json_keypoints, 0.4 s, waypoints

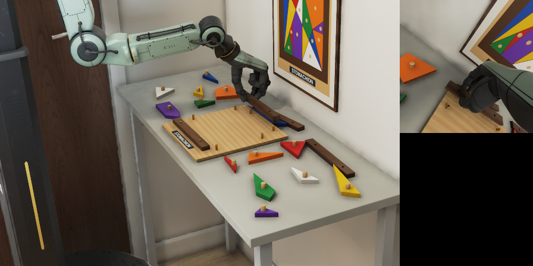R 569 -134 61, 1 1 -100, 100 -4 1, 18, tips 19 38 148, 30 75 150, 8 75 150, -13 52 67. Base. Camera -394 -1739 834, 40 81 -43, 88 -47 -6
{"arm": {"points": [567.4, -135.7, 180.6, 549.6, -133.2, 60.4, 588.0, -134.8, 60.8], "thumb": [19.4, 37.8, 148.5], "index": [30.4, 75.2, 149.7], "middle": [7.7, 75.4, 149.6], "ring": [-13.4, 52.2, 67.3]}, "base": [0.0, 0.0, 0.000]}

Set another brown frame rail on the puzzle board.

{"arm": {"points": [555.8, -183.3, 179.2, 544.9, -181.8, 59.1, 568.6, -183.3, 59.3], "thumb": [21.7, 59.8, 141.5], "index": [28.9, 64.1, 146.0], "middle": [7.3, 66.2, 146.0], "ring": [-13.4, 52.3, 67.3]}}
